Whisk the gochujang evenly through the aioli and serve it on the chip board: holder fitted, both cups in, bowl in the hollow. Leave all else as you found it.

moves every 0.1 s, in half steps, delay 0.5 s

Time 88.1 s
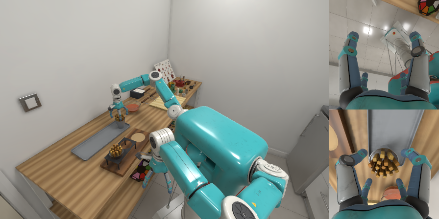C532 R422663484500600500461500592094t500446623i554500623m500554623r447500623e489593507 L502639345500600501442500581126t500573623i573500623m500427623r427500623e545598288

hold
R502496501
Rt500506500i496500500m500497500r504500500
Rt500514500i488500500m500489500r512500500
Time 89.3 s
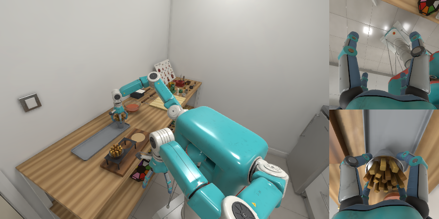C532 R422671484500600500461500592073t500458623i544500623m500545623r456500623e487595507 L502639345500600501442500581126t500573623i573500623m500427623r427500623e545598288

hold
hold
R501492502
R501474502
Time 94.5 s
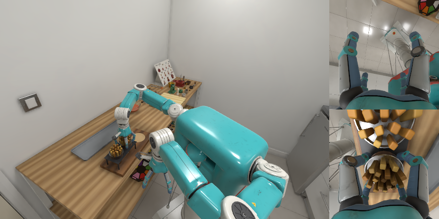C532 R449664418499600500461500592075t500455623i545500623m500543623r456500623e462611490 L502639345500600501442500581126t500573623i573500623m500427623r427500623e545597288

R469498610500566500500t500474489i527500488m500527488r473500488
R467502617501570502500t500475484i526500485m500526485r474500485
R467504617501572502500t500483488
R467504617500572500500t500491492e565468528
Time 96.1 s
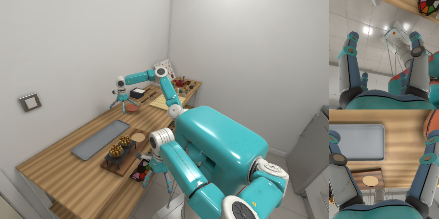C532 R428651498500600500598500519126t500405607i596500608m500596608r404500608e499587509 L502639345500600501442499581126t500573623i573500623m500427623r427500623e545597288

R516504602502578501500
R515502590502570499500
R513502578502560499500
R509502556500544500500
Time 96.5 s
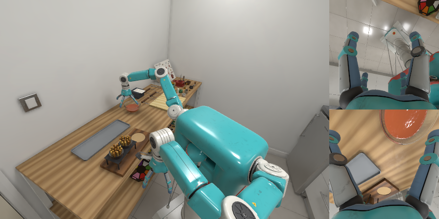C532 R430653521500600500591500459126t500405607i596500608m500596608r404500608e500586509 L502639345500600501442500581126t500573623i573500623m500427623r427500623e545597288

R507500536500528500500
R503498518502514499500
R502498506
hold
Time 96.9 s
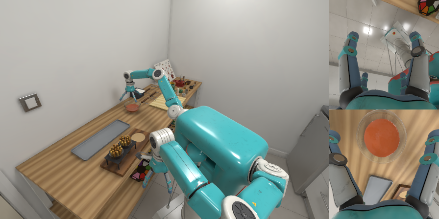C532 R433654543500600500555500416126t500405607i596500608m500596608r404500608e497588509 L502639345500600501442499581126t500573623i573500623m500427623r427500623e545597288

hold
hold
R499518502
R495542506
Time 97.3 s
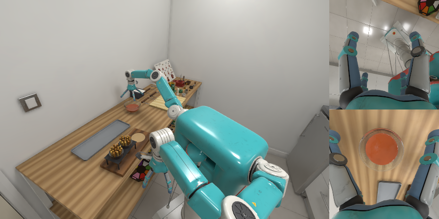C532 R434654549500600500538500408126t500405607i596500608m500596608r404500608e494591509 L502639345500600501442500581126t500573623i573500623m500427623r427500623e545597288

R494564506498498501500
R492574507
R495568506
R499556502
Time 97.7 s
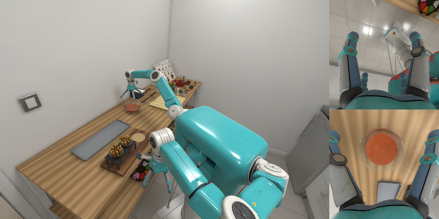C532 R434654549500600500538500408126t500405607i596500608m500596608r404500608e494591509 L502639345500600501442500581126t500573623i573500623m500427623r427500623e545597288

R501542502
R500532500
R500518500
hold
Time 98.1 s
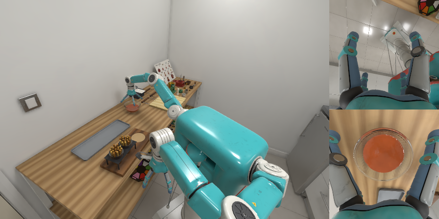C532 R433669551500600499539499408126t500405607i596500608m500596608r404500608e489596509 L502639345500600501442500581126t500573623i573500623m500427623r427500623e545597288

hold
hold
R501500502t500509508i493500504m500493505r506500504
R502504501t500512510i490500506m500489507r510500506
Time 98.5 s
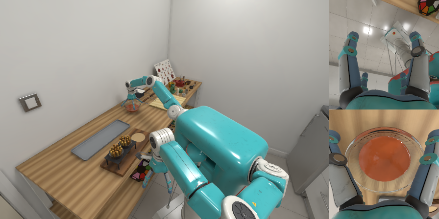C532 R433678551500600499539499408126t500405607i596500608m500596608r404500608e486600509 L502639345500600501442500581126t500573623i573500623m500427623r427500623e545597288

R502504499t500512509i490500506r510500506
R502502499t500514509i490500507m500491506r510500506
Rt500501501i497500503m500493505r512500508
Rt500501500i499500500m500498501r502500501
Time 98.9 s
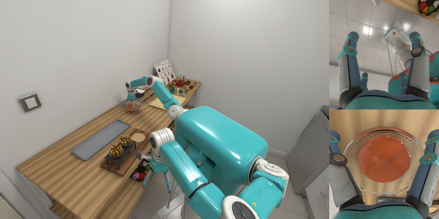C532 R433679551500600499539499408126t500405607i596500608m500596608r404500608e486600509 L502639345500600501442500581126t500573623i573500623m500427623r427500623e545597288

R501502498500500500500t500506503i491500504m500490505r506500503
R502502499m500491504r505500502
Rm500492504r506500503
R502502499i493500504
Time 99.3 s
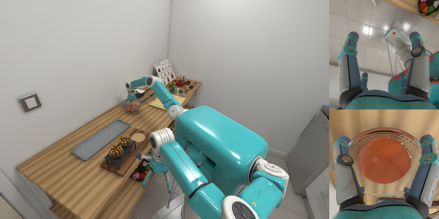C532 R433680551500600500539500408126t500415616i587500614m500587614r414500614e485601509 L502639345500600501442500581126t500573623i573500623m500427623r427500623e545597288

Rt500506503
hold
hold
Rt500503502i496500502m500497502r502500501
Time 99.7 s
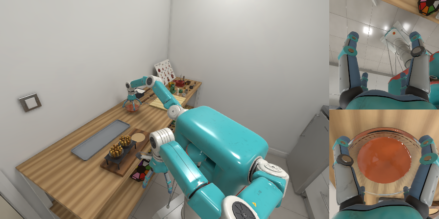C532 R433680551500600500539500408126t500416616i586500614m500585615r415500615e486600509 L502639345500600501442500581126t500573623i573500623m500427623r427500623e545597288

Rt500499500i499500500m500500501r500500501
Rt500498499i502500499m500501499r498500499
Rt500497498i503500498m500502498r497500498
Rt500497497i504500498m500503497r497500497
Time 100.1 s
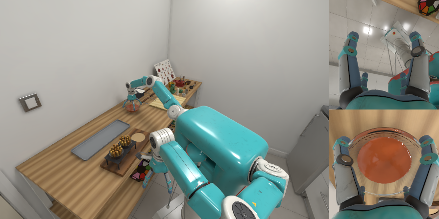C532 R433680551500600500539500408126t500416616i586500614m500585615r416500616e486600509 L502639345500600501442500581126t500573623i573500623m500427623r427500623e545597288

Rt500496497i504500498m500504497r496500497
Rm500503498r497500498
Rt500497498m500502499
Ri499500500m500502499r499500499
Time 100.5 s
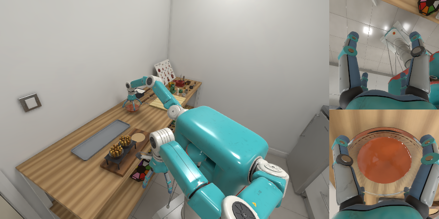C532 R433680551500600500539500408126t500414615i588500613m500587614r414500615e486600509 L502639345500600501442500581126t500573623i573500623m500427623r427500623e545597288

Ri499500500r499500499
hold
Rr498500499
R500494500
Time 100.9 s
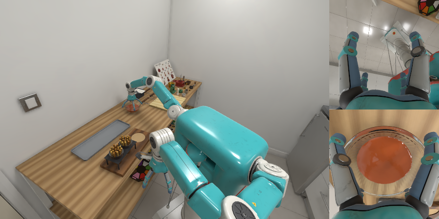C532 R433680551500600500539500408126t500410612i592500611m500590612r410500612e486600509 L502639345500600501442500581126t500573623i573500623m500427623r427500623e545597288

R500490500i502500499
R502490501
R502494501
hold
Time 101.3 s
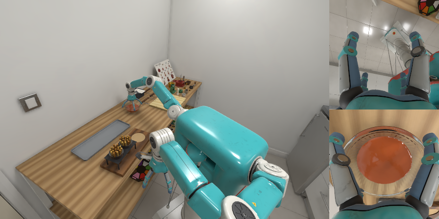C532 R433680551500600500539500408126t500409611i590500612m500591611r410500612e486600509 L502639345500600501442500581126t500573623i573500623m500427623r427500623e545597288

hold
Rt500510507i491500506m500491506r508500506
Rt500514509i488500508m500488508r512500508
Rt500513509i489500508m500489508
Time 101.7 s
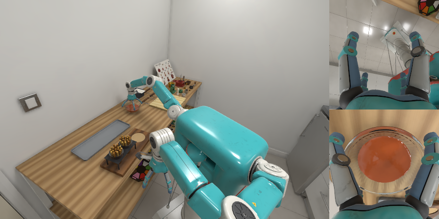C532 R433679551500600500539500408126t500409611i592500611m500592611r408500611e486600509 L502639345500600501442500581126t500573623i573500623m500427623r427500623e545597288

Rt500499500i499500501m500488508r511500507
Rt500505502i491500504m500492504r508500504
Rt500519507i471500510m500473509r526500509
Rt500533510i452500511m500455509r545500509
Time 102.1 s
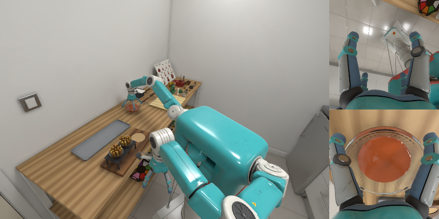C532 R433679551500600500539500408126t500410612i591500611m500590612r409500611e486600509 L502639345500600501442500581126t500573623i573500623m500427623r427500623e545597288

Rt500536510i447500510m500449508r551500508
Ri447500509
Rm501452507
Ri447499509m501452507r547499507
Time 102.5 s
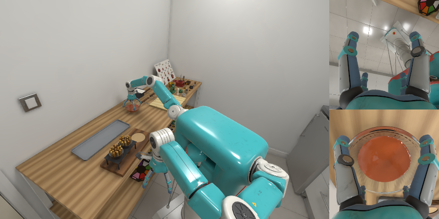C532 R433678551500600500539500408126t500415616i586500615m500584617r417500617e486600509 L502639345500600501442499581126t500573623i573500623m500427623r427500623e545597288

Ri447499509m501452507r547499507
Ri447499509m501452507r547499507
Ri447499509m502452507r546499507
Ri447499509m502453507r546499507
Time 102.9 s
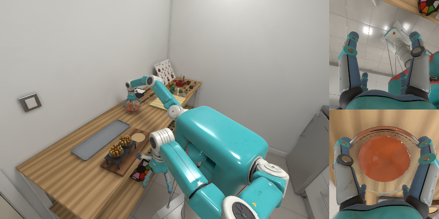C532 R433678551500600500539500408126t500418617i584500616m500580618r421500618e486600509 L502639345500600501442499581126t500573623i573500623m500427623r427500623e545597288

R501494504t501536509i447498509m502453507r546498507
R503480503t501536509i447498509m502453507r546498507
R502456501t501536509i447498509m502453507r546498507
R503430497t501536509i446498509m503453507r545498507
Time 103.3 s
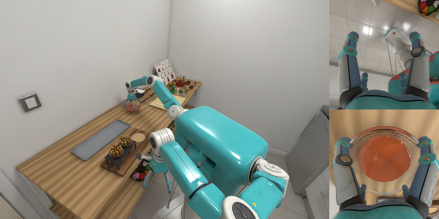C532 R433678551500600500539500408126t500417617i584500616m500580618r421500618e486600509 L502639345500600501442499581126t500573623i573500623m500427623r427500623e545597288

R506420479t501536509i446498509m503453507r545498507
R511430455t501536509i446497509m503453507r545497507e550456506
R516452430t501536509i446497509m503453507r545497507
R520474414t501536509i446497509m503453507r545497507
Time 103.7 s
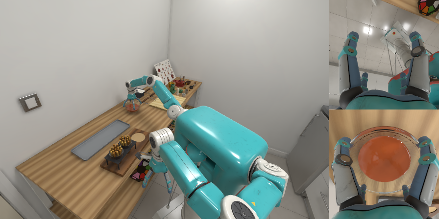C532 R433677551500600500539500408126t500418617i584500616m500580618r421500618e487599509 L502639346500600500442500581126t500573623i573500623m500427623r427500623e545597288

R520486408t501537509i446497509m504453507r544497507
R521492404t501537509i446497509m504453507r544497507
R521494404t501537509i446497509m504454508r544496508
R523494405t501537509i446496509m504454508r544496508
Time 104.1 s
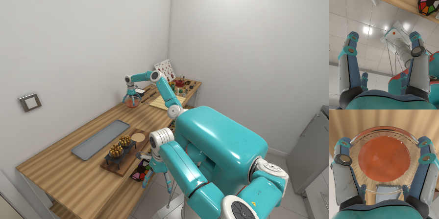C532 R434663544500600500539500408126t500418617i584500616m500580618r421500618e494592510 L502639346500600500442500581126t500573623i573500623m500427623r427500623e545597288

R525494405t501537509i445496509m504454508r543496508e525478492
R525494405t501537509i445496509m504454508r543496508
R528492406t501537509i445496509m504454508r543496508
R530494407t501537509i445496509m504454508r543496508
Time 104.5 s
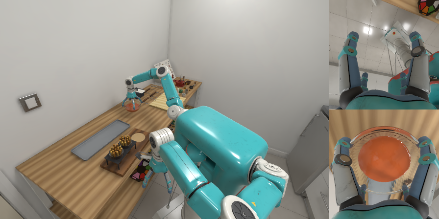C532 R439661523500600500539500408126t500418617i584500616m500580618r421500618e504582508 L502639345500600500442500581126t500573623i573500623m500427623r427500623e545597288

R530494407t501537509i445496509m505454508r542496508
R530494407t501538509i445496509m505455508r542496508
R532494407t501538509i445496509m505455508r542496508e500492492
R535492408t501538509i445496509m505455508r541495508e494500495
